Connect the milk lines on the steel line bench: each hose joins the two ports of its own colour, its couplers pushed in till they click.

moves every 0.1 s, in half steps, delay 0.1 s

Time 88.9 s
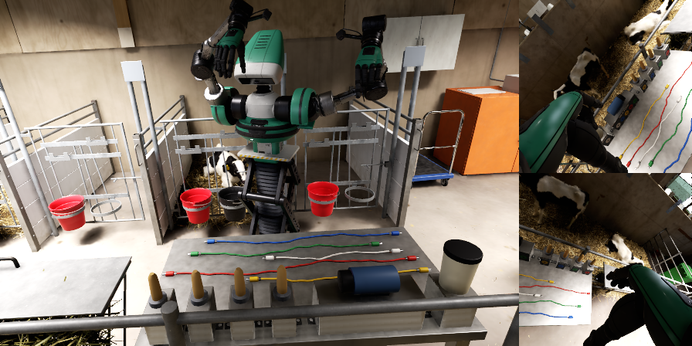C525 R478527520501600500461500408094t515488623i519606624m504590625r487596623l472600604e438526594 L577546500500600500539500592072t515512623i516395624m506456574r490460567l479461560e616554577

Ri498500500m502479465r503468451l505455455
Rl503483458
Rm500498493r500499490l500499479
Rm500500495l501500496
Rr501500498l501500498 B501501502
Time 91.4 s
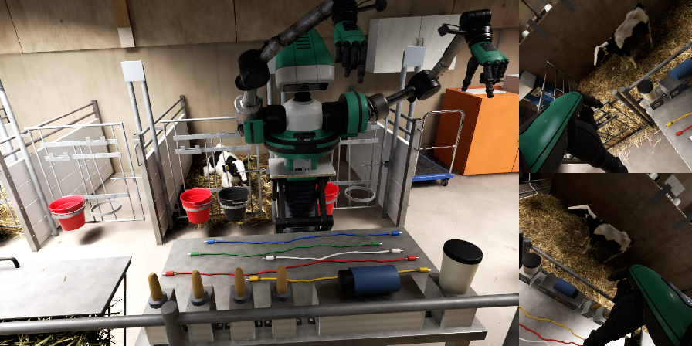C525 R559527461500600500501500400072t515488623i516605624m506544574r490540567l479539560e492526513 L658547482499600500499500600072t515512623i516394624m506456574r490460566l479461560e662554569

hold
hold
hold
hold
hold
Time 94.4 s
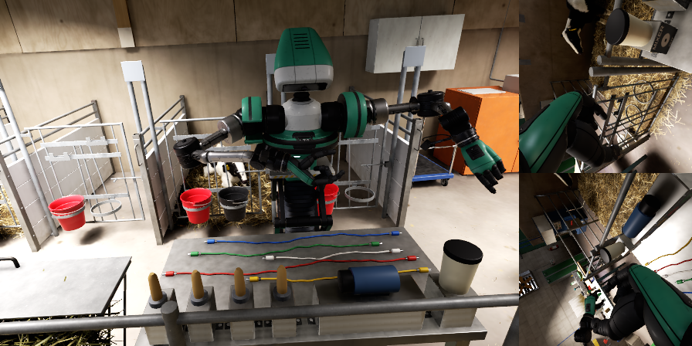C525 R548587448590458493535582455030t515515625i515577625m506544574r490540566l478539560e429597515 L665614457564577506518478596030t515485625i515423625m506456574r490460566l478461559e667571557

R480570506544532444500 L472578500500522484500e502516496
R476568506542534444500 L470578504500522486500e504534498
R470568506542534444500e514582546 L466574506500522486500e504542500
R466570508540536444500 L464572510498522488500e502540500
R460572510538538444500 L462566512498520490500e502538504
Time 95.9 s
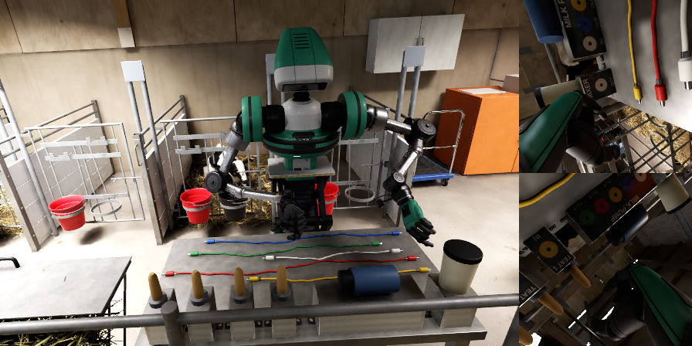C525 R508647452435490424575510435030t515515625i515577625m506544574r490540566l478539560e450645549 L635666466575559469550482585030t515485625i515423625m506456574r490460566l478461559e663606563

R450570494524554440500e560526508 L484544484488468514500
R452568492522554440500 L488538476490462514500
R454568494520554440500 L490532468492460516500
R460564498518552444500 L492522466492462516500
R468556502516546450500 L492514468492466514500
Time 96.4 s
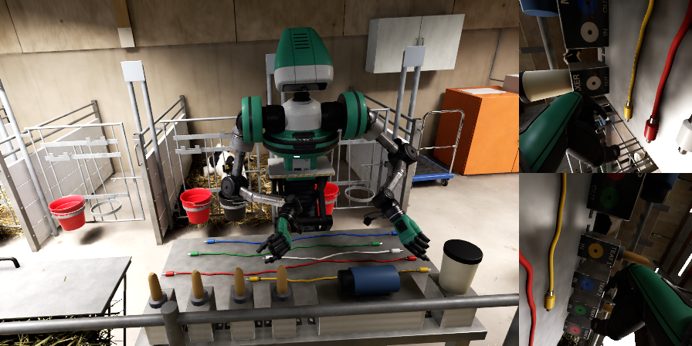C525 R493669453418546467535495406030t515515625i515577625m506544574r490540566l478539560e466651553 L631678461573566486522496597030t515485625i515423625m506456574r490460566l478461559e648631561

R478546504512538460500e518502486 L490510478496474512500
R484532504510528470500e500498480 L488508490500482510500
R490518502506518482500e500498488 L490504498500490508500
R496508502502508492500 L496500500500496504500
hold
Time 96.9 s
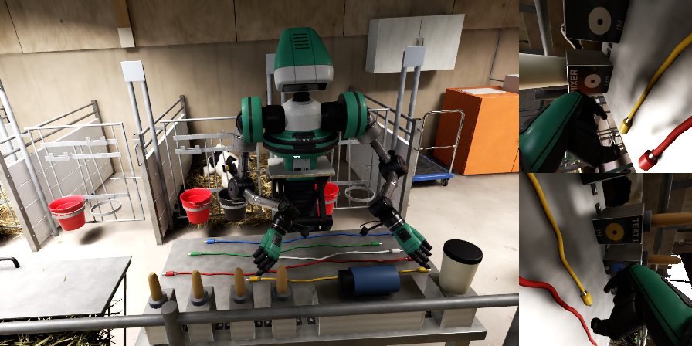C525 R488681455433574498502500400030t515515625i515577625m506544574r490540566l478539560e472652550 L628681457568574500500500600030t515485625i515423625m506456574r490460566l478461559e638639555

hold
hold
hold
R496502494t500505499i500498500 L500502498t500495499i500502500
R492506488500498500500t500508499i500495500 L502506494500498500500t500492499i500504500
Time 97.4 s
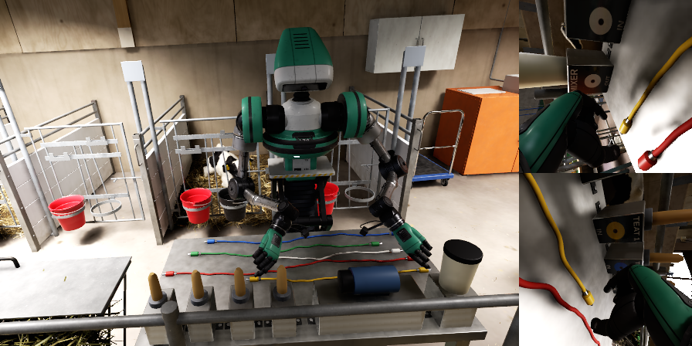C525 R488682455433574499501500400030t515515625i515577625m506544574r490540566l478539560e472652550 L628682457567574500500500600030t515485625i515423625m506456574r490460566l478461559e638639555

R490510486t500507500 L504510490t500493500i500504500
R492514488500498500500i500496500 L504512490i500505500
R494522490t500503500i500496500 L502518494t500497500i500504500
R496526494t500504500i500496500 L500524496500498500500t500496500i500504500
R498528496t500504500i500496500 L500526498t500496500i500504500
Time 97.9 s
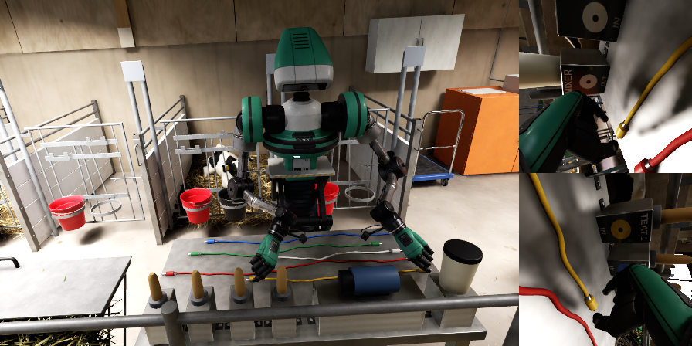C525 R486686452433574498502500400019t515524624i515571625m506543574r490540566l478539560e471652549 L629685455567574501499500600019t515476624i515429625m506456574r490460566l478461559e636640554

R500528498t500504500i500496500 L500524500t500496500i500504500
R500520500t500504500i500496500 L500518500t500496500i500504500
R500510502t500504500i500496500 L500510500t500496500i500504500
R500504500t500504500i500496500 L500504500t500496500i500504500
Rt500504500i500495500 Lt500496500i500504500
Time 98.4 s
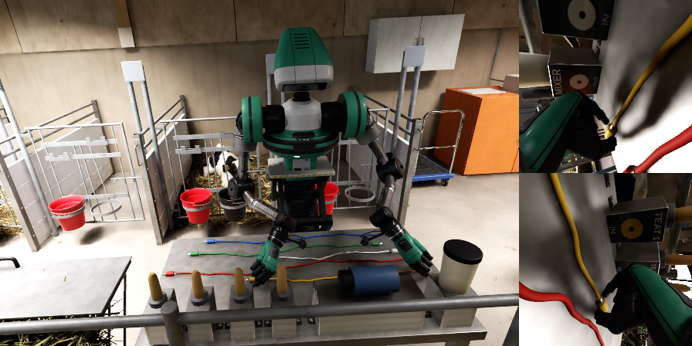C525 R486691452433574498503500400011t514529624i515567625m506543574r490540566l478539560e472652549 L629690455567574501498500600010t515470624i515434625m506456574r490460566l478461559e635641553

Rt501505500i501494500 Lt500496500i500504500
Rt501505500i501494500 Lt500496500i500505500
Rt501505500i501493500 Lt500501500i500503500
Rt501501500i501492500 Lt501490497i501510497m500500499r500500499
R498500502t501510497i502487496m500500499r500500499l500500499 L500496500t503478492i504520492m500500497r500500497l501499498
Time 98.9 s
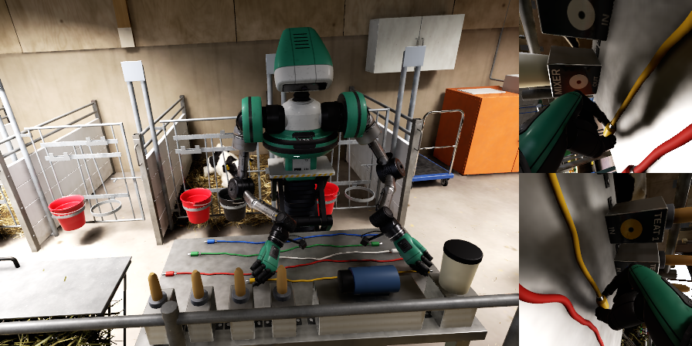C525 R486691451433574498503499400005t514534625i515564627m506544574r490540566l478539560e472652549 L629690455567574501498500600006t515468625i515438626m506456574r490460566l478461559e634641554

R500484502504496500500t502521491i504477490m500500497r500500497l501500497 L496480500500502500500t504470487i505527487
R504466500506492500500t504531486i506470485 L490460502500508500500i505526488m500500497r500500497l501499497
R504460500510482500500t503524490i504479491m500500497r500500497l501501497 L484444502500520500500t503471487i504527487m500500497r500500497
R504464502516472498500t501514495i502487496m500500497r500500497l501501497 L478438502502530498500m500500497r500500497l500500498
R506464502520464496500m500500497r500500497 L460444500504538496500i505527488m500500497r500500497l500500498
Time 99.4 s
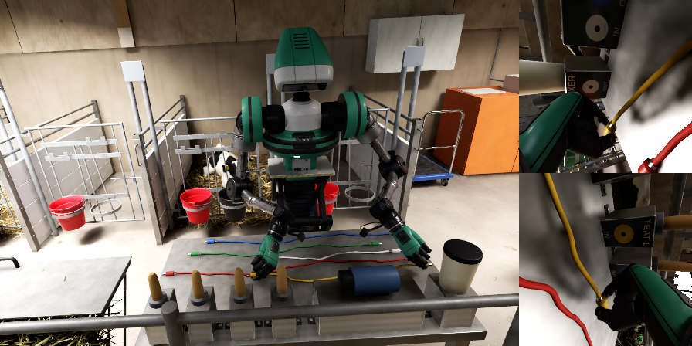C525 R486684451433574496513505401003t515535624i516561626m506544571r490540563l479540556e470652549 L626681455567574494509500600003t515465624i516440625m506456570r490460562l479460556e638639555

R508462500520458494500t502515495i502485495m500500497r500500497l500500498 L442454494504544496500
R508464496520454492500m500500497r500500497l500500498 L432470490504548498500t504472488m500500497r500499497l500499498
R512468494518454492500t502518493i503482493m500500497l500500498 L430482490504548498500
R516472492516454490500t503521492i504479492m500500497r500501498l500501498 L432492490504548498500
R518476490512452488500t503524490i504477490m500500497 L434496490504548498500m500500497r500499498l500499498
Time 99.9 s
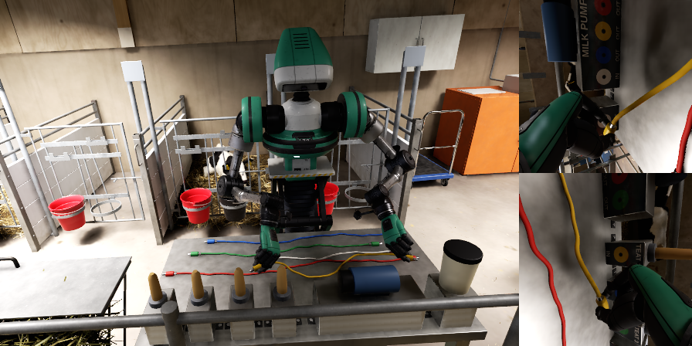C525 R490675450442580484551520417003t515534624i515561626m506544566r491540559l479540553e460649547 L610672452562572469549495587002t514465624i516439625m507456566r490459558l478459553e644634554

R522482488506452486500t503527489i504474489r499501498l500501499 L434498490504548498500
R524488486502452486500t504529487i505472487m500501498r499501499l500501499 L434500490504546498500
R522494484496452486500 L434502490504546498500t505472488m500499499r499499499
R522500482492452486500r500502499 L434502490504548498500
R522506482488454486500 L434500488504548498500
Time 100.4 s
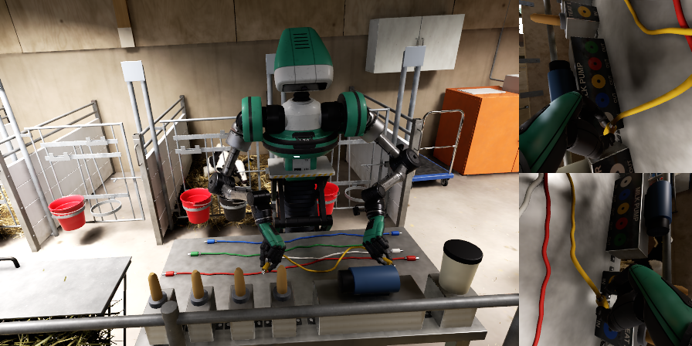C525 R497672446463586463585514449003t514535624i516561626m506545563r490541557l478542551e452644544 L591672448545572448581491557003t515465624i516439625m507456563r490458556l478458551e646630549

R522512482484454488500 L432500486504548498500
R518518480480454490500 L428502484504548498500
R514520478478454492500 L430508482504546498500
R508522480480460496500 L442518476504542498500
R504524482482468498500 L458528472502536500500
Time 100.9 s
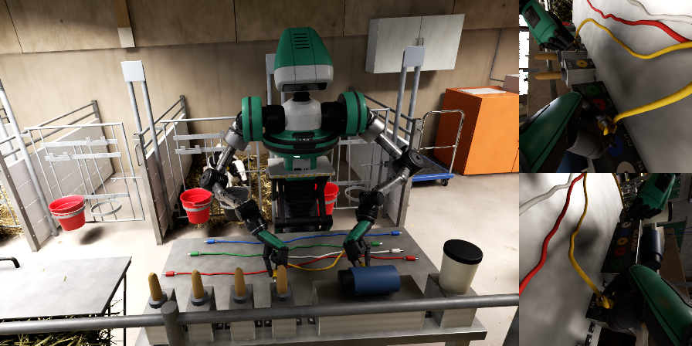C525 R503675439491579440599501487003t514535624i516561626m506545563r490543556l478542551e444640543 L571673443521573435598487517003t515465624i516439625m507455563r490458556l478458551e645627537

R502524484488478498500 L476532472502524500500
R502524484494488498500t504521492i503478492 L492530478502512500500
R502514490t503513496i502487496m500500499r500501499l500500499 L498518488
R500504498498498500500 L500506496500502500500
hold
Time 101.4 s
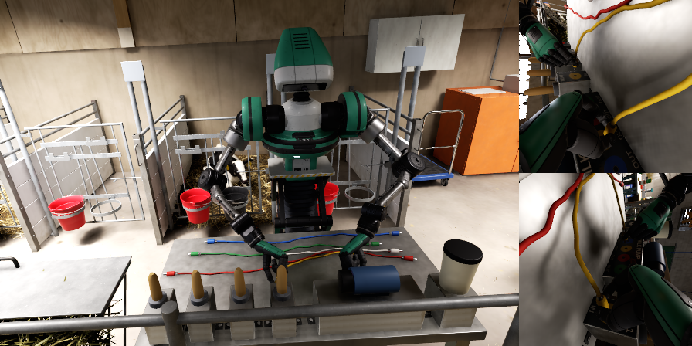C525 R504680435501575433600500501004t515535624i515562626m506545562r490543556l478542551e443638540 L567680438511574433599486502003t515465624i516439625m507455563r490458556l478458551e641627529

Ri502486495
hold
hold
hold
hold
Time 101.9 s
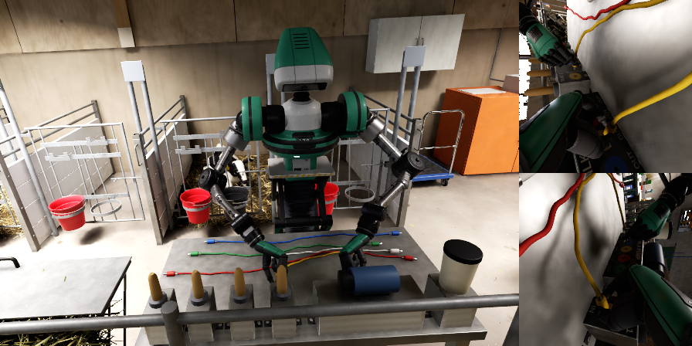C525 R503680435501574433600500502004t516534624i515562626m506545562r490544555l478542550e443638540 L566680438511574433599486501003t515465624i516439625m507455563r490458556l478458551e640626529

hold
R504498490502498500500 L494498492500496500500
R508498480 L490498484500494500500
R508498476502498500500 L490498482500494500500t506472488r500499500
R506500478502498500500 L496500482500496500500
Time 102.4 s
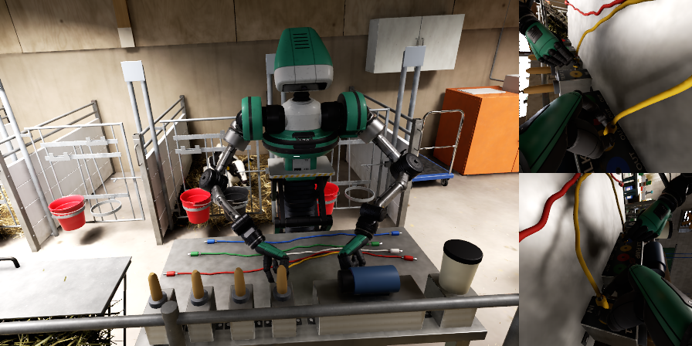C525 R505680433502575434600500503004t516534624i515562626m506545562r490544555l478542550e444638538 L565680435513574434599486504003t515465624i516439625m507455563r490458556l478458551e639627528

R502498484 L498498486
R502498488 L500498488
R500498488 L500500490
R498500488 L500500488
R498500486 L500500486
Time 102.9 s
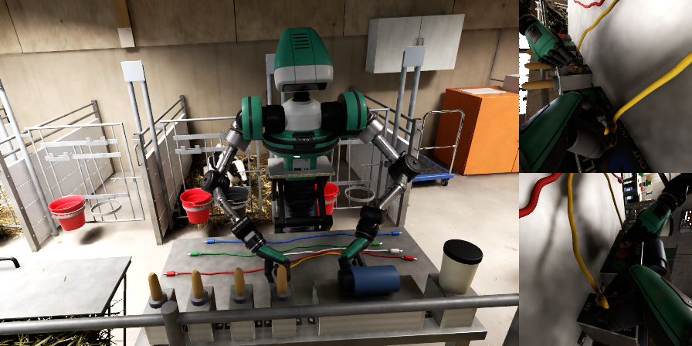C525 R505680429503575434600500504004t516534624i515562625m506545562r490544555l478542550e447638534 L565680432514574434599486505003t517465624i516439625m507455563r490457556l478458551e636628525

R498500484t500517494i503484494m500500501l500500501 L502500484
R498500482t500520493i503481493 L504500482t502473488i505528487
R498500480t500523491i504478491 L506500480
Rt501525490i504475490
R498500486t500527488i504473488 Lt499473489
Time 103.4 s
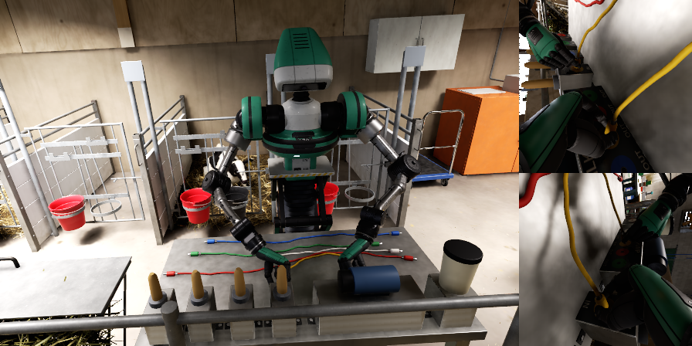C525 R505680427503576435600500504003t517535624i518562625m506545563r490544555l478542551e448638531 L564680430513574434599486505002t520465624i515439625m507455563r490457556l478458551e635628524

Rt500529487i503471487 L508502484
Lt498474489
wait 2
Lt497474489
hold
L510502484
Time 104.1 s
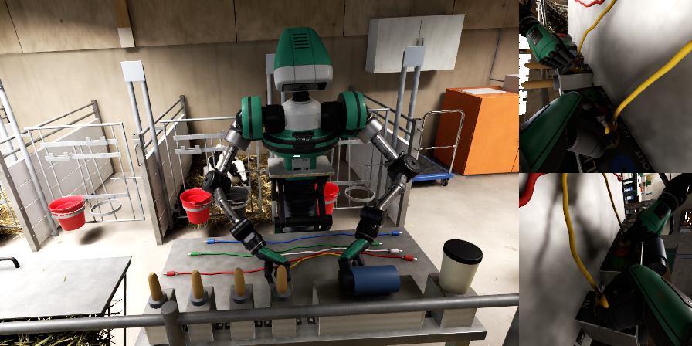C525 R505680427503576435600500504003t517536624i516562625m506545563r490544555l478542551e449638531 L564680430513574434599486505002t520464624i515439625m507455563r490457556l478458551e635627524

L514500486
L516500484t496474488i505529486
Rt499527488
L510502484
L508500484
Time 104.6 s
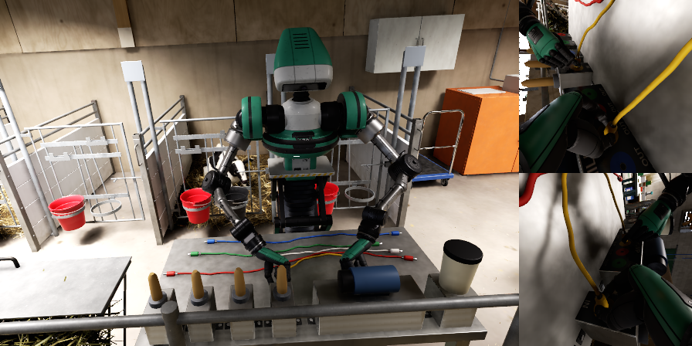C525 R505680427503576435600500504003t517536624i516562625m506545563r490544555l478542551e449638531 L565679430513574434599487505003t515465624i518439625m507455563r490457556l478458551e636627524

L508500482
Lt502474489i503529486
hold
hold
R498500494t499516494i502483494 L504498494t501485495i502517494
R500498504498500500500t500501500i500498500 L500498506t500498500i501502500
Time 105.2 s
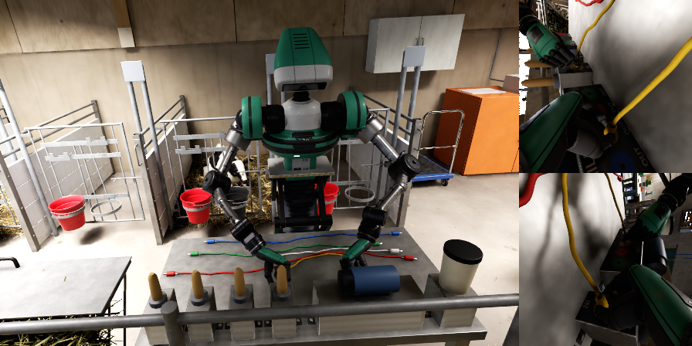C525 R505680427503576435600500504003t517536624i516562625m506545563r490544555l478542551e449638531 L565680430513574434599487504003t515465624i516439625m507455563r490457556l478458551e635627524

R500502514492502500500t500499500i500501500 L500502514492502500500t500501500i501499500
R502504524484502500500t500499500i500501500 L498506522486504500500t501501500i501498500
R502506534480502500500t501499499i500502499 L496508528482506500500t501501499i501499499
R502506534480504500500t501498500i500502500 L498508530480508498500t501502500i501498500
R502504520486502500500t501497500i500504500 L498506518t501503499i500497500
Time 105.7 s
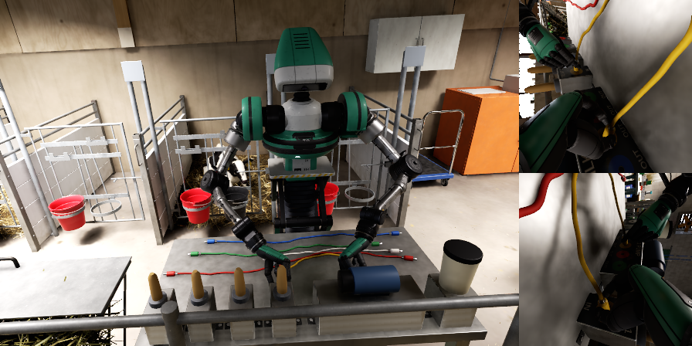C525 R505681431502569427600500503007t516532624i516564626m506545563r490544555l478542551e446639539 L565680433512568428599487503007t515468624i517436626m507455563r490457556l478458551e638629529

Rt500495500i500502500m500499504r500498504l501498502 L498502504496502500500t500504500m500500502r500501501l500501501
Rt499496500m500499506l500499503 Li498499500m500501506r500502504l500500503
Rt498498500i499499500m500500506r500498507l501498506 Lm500502507r500501503l501502505
Rt498503500i499498500m500500508r500498508l501499507 Lt500498501i498502500m500501509r500501509l501502507
R500498500t499505500i500495500 L502500502t500496501i499505500r500501507
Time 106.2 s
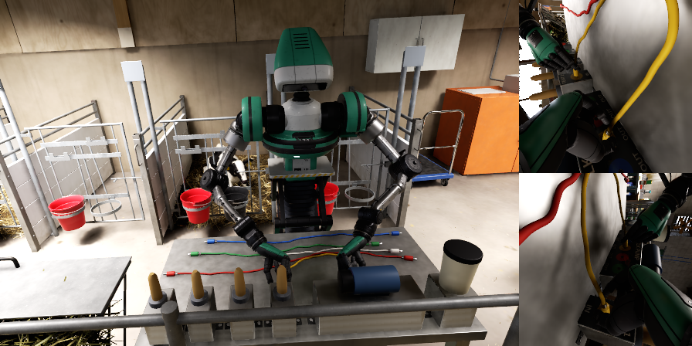C525 R505681433501564423600500502012t516528624i516567625m507544568r490541560l478540554e445640543 L565681435510564424599486502012t515472624i516434626m507456568r490459559l478459554e639629531

R502500496i500495500 L502500500
Rt500504500i500495500 Lt500494500i500506500
R500500498500502500500t500503500i501495500 Lt500494500i501506500
Rt500503500i501494500 L500500498t500494500i501506500
R500498498t500503500i501494500 L500498498t500499500i501506500
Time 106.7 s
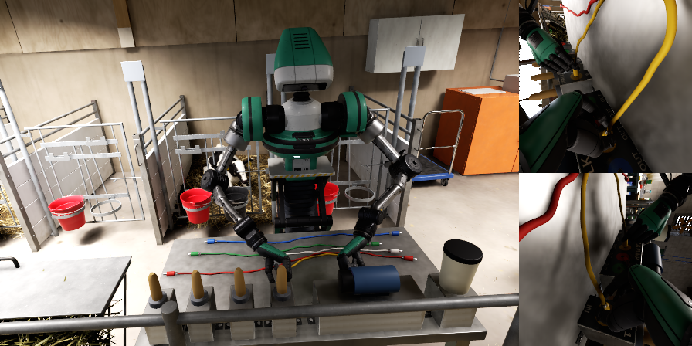C525 R505682432501564423600500501003t515534624i516560626m507544574r490540566l479539560e445640542 L565681435510564424599486502002t515466625i516441626m507457574r490460566l479461559e639629531

R502498494t499504500i500494500 L500496494t500491497i501509497m500500499r500500499
R502496488t499500500i500498499 L500494488t501482493i503516493m500500497r500500497l500500497
R500496482t501511496i502488495m500500499r500500499l500500499 L502494478t502472488i504523488l501500497
R498496474500500500500t502522491i504479490m500500497r500500497l500500497 L504496470t502469486i505527486m500500497r500500497
R498498470t502530486i505472485 L506496466t501471487m500500497r500500497l501499498
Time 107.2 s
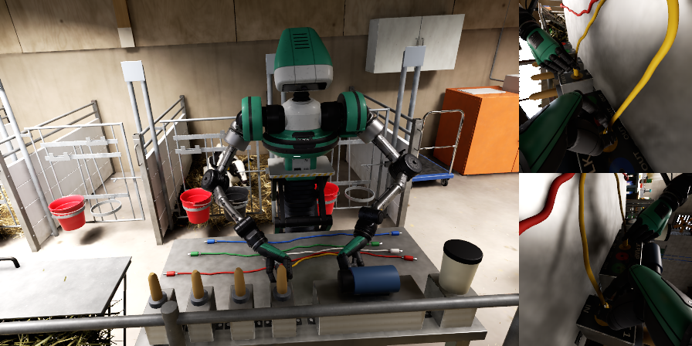C525 R506681432501565424600500501000t517535625i517555626m507544574r490540566l479539560e446640541 L565681435510564424599486501000t517463624i517443625m507456571r490460564l479461557e639629530

R496498466t501528487i505473486m500500497r500500497l501500497 L508498462i504528486m500500497l501499498
R494500462m500500497r500500497l501501498 L508498460m500500497r500500497l500500498
R494500464m500500497r500500497l501501498 L508498458t501471486m500500497r500500497l500500498
Rt499524489m500500497r500500497l500500498
R494494470m500500497r500500497l500500498 Lm500500497r500499497l500499498
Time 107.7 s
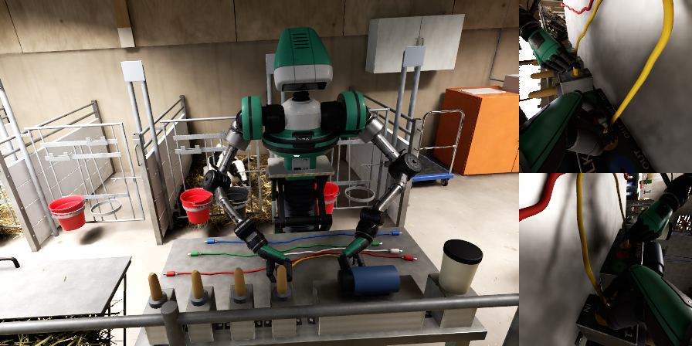C525 R506682430502566425600500502000t521540622i517551624m507544569r490540561l479540555e447640538 L565681433510565424599486501000t518463624i517444625m507456567r490460560l479460554e638628528

hold
Rm500500497r500501498l500501498
R494496472 L508498468t501471487m500499499r500499499l500499499
R496496488t496514494i502486493m500500501r500500501l501500500 L504498488t499481492i502518492m500500501r500500501l500500501
R500498504t494496500i499506500m500499505r499500504l501499504 L502498508t498500498i500499498m500500504r500500504l501501504
R500494510t494483502i498519502l500499504 L500492512t497514500i499486500m500502507r500501508l501502507
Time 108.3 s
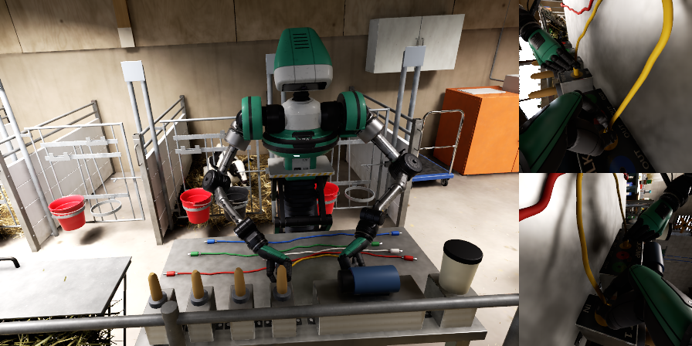C525 R506682430501565424600500502000t521540622i517551624m507544565r491540558l479541552e447640539 L565681433510564424599486501000t517463624i516443625m507456564r490459557l478459552e639628529

R500484514t494481502i498522502m500498505r499502505 L498484516t498517500i499484500m499500508
R500468524498504500500t495481501m500499504r500501504l500500502 L500468530500496502500t498518501i499484501l500501504
R500462536500508500500t498491500i499506500m500500502l500500502e492506534 L506456542500488502500t500507501i500494501r500500502
R500460548502522498500t500499500i500501500m500501502e506518554 L524454556500474504500i500499500m500500502
R500462556504536498500i500499500r500499501l500500502e528530572 L542460564500460506500t500498500
